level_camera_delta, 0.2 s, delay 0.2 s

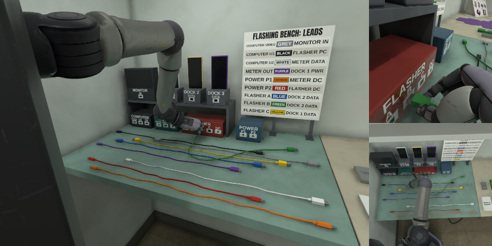R 49 330 845, 30 75 59, 91 -5 -40, 1, tips 11 32 103, 13 52 106, 6 38 53, -8 37 47. Base. Camera 362, -2 33 95, 100 5 0

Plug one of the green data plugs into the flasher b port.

R502500511500499500499t508535478i510458471m500500500r500500499 B500500500
